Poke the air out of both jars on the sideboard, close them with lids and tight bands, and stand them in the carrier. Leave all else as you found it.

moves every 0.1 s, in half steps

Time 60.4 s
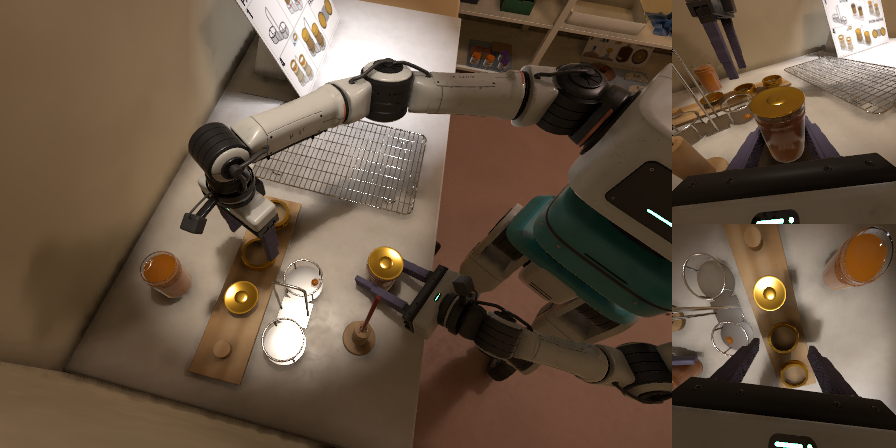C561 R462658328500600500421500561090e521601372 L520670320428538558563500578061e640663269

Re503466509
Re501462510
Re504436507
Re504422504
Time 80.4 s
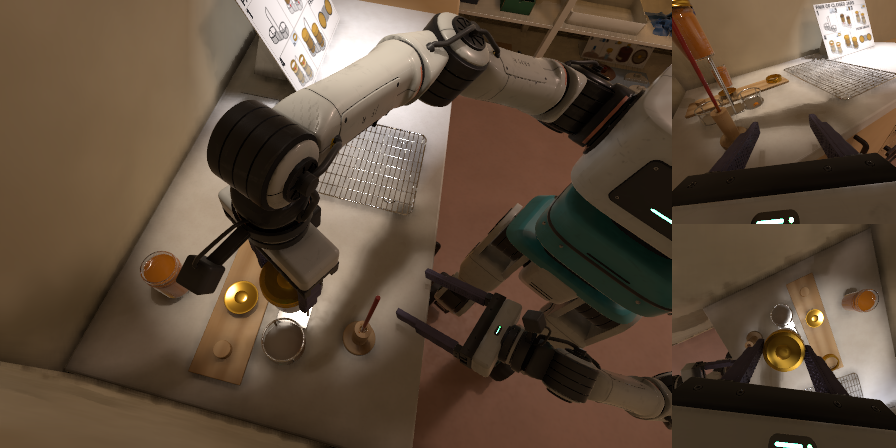C561 R485617291496600500429497570073e531569348 L540662304427537558563500578092e656668257

R517634498500490492500
R514614509503494494500
R494502497497500500500
R494502497
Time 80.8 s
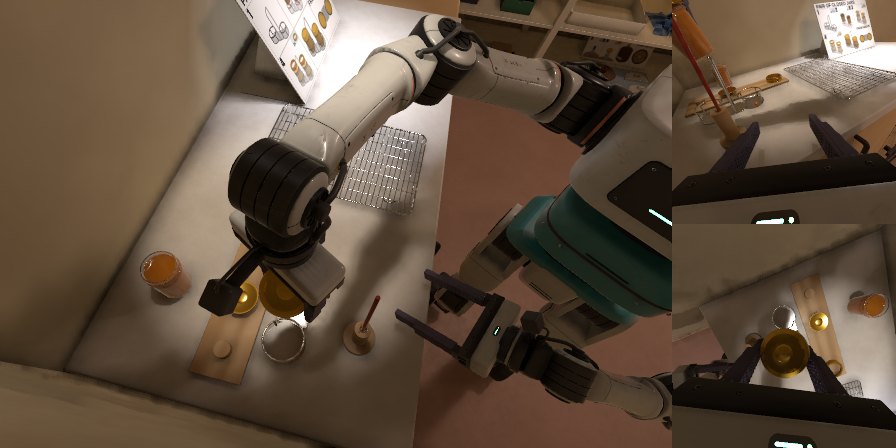C561 R485623290496600500427497568073e529571350 L540663304428537558563500578092e656668257

hold
hold
R503502500 L501500499
R503498500
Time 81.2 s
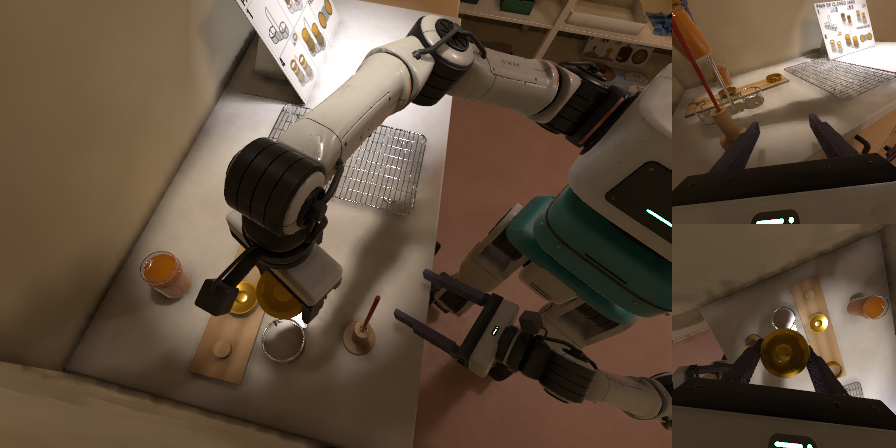C561 R485623289496600499427498568073e529571351 L539663304428537558563500578092e656668257

hold
hold
hold
hold
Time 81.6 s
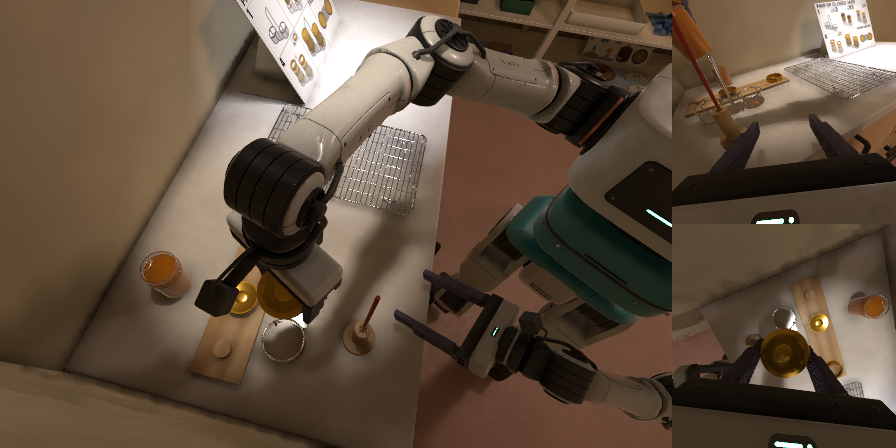C561 R485623289497600499427498569073e529571351 L539663304428537558563500578092e656668257

R500498503 L500500503
hold
hold
R500494500499500499500 L500500500
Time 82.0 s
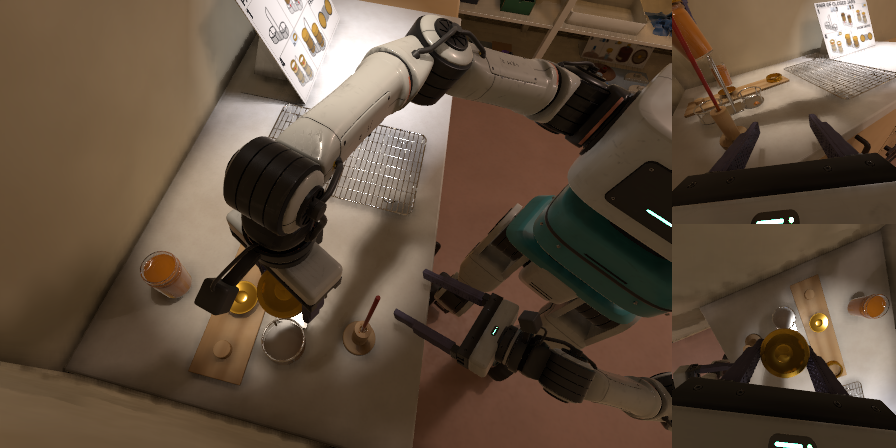C561 R485623290497600499427499569073e529571351 L539663304428538558563500578092e656668257

R500486500497498500500
R501474499494494503500
R501466501493492504500
R503466506493492504500
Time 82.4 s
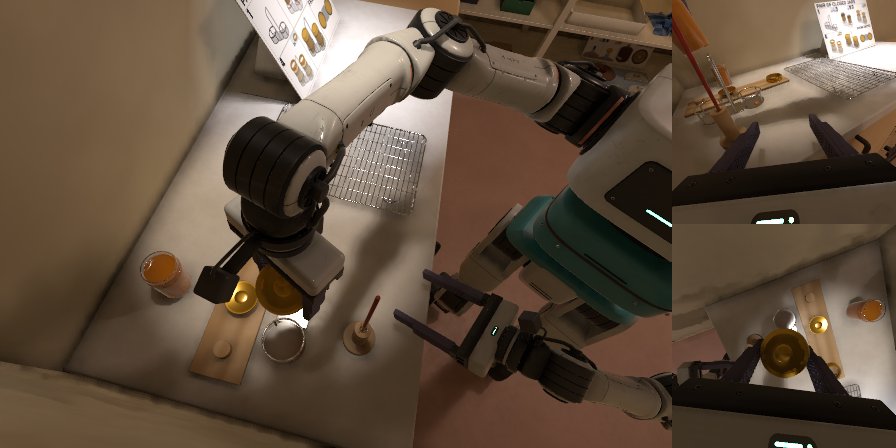C561 R485619290496600495425500566073e529570353 L539663304428537558563500578092e656668257

R502470514493492504500
R505476528491490503500
R504484545490488504500
R505492558489486505500
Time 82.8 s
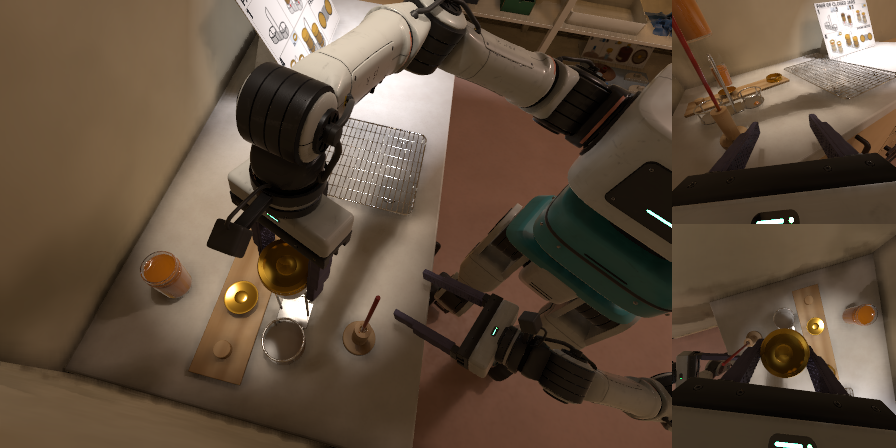C561 R486614296493599488420502560073e528569365 L539663304428537558563500578092e656668257

R505496564487486504500
R506500562489486502500
R505508555490488504500
R504522543493490504500
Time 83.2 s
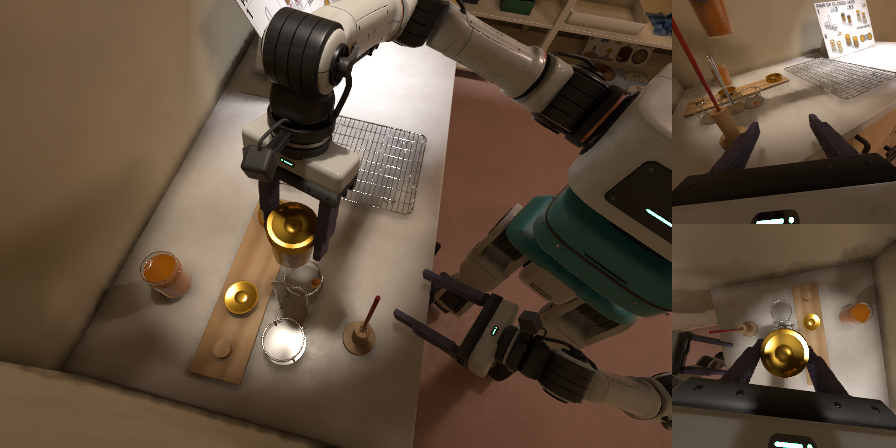C561 R486615309491597478414504551073e528574385 L539663304428537558563500578092e656668257

R503538530494494503500
R502558514497496500500
R501570504e499522520
R500574500
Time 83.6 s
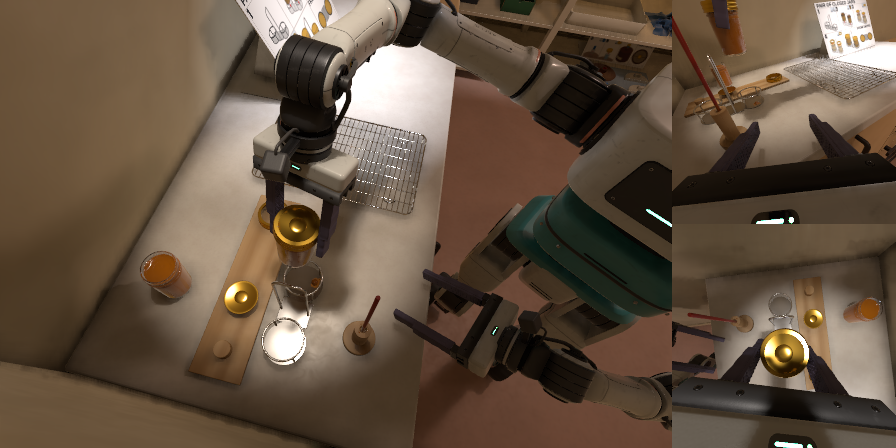C561 R487627313491597476412504548073e528580393 L539663304428538558563500578092e656668257

R500572497
R501572499
R501562499
R501542499
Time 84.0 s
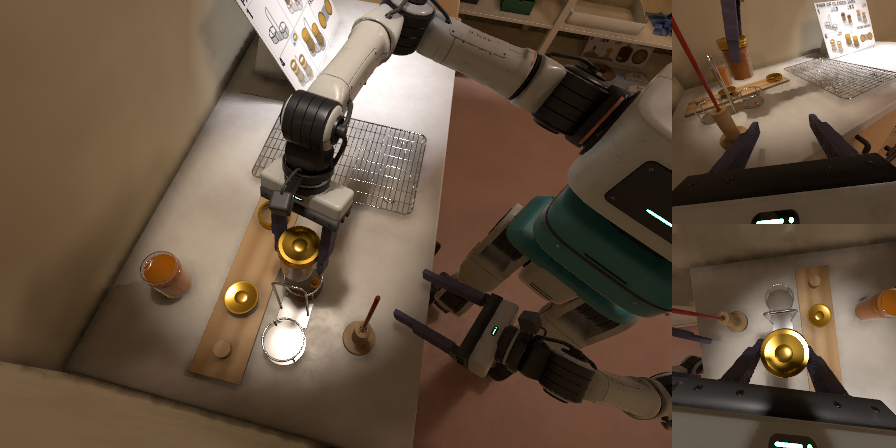C561 R487643312491597476412504548073e527585395 L539663304428538558563500578092e656668257

R500522500
R500508500
R500500500
hold
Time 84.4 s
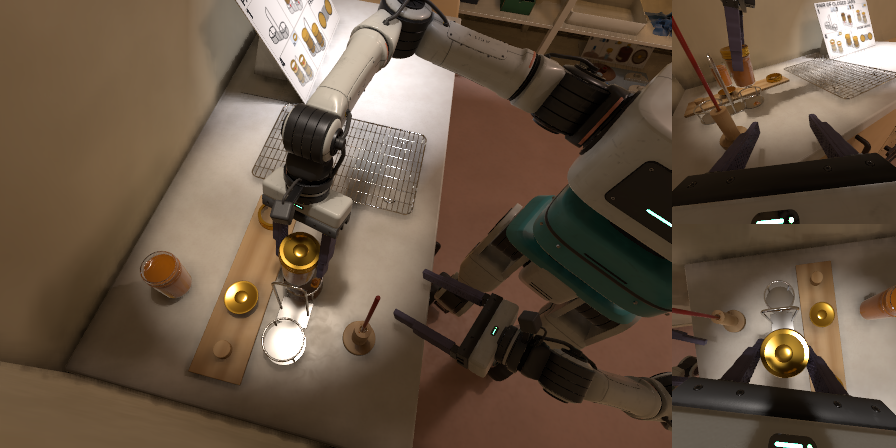C561 R487647312491597475412504548073e527586395 L539663304428538558563500578092e656668257

hold
hold
hold
R501496499
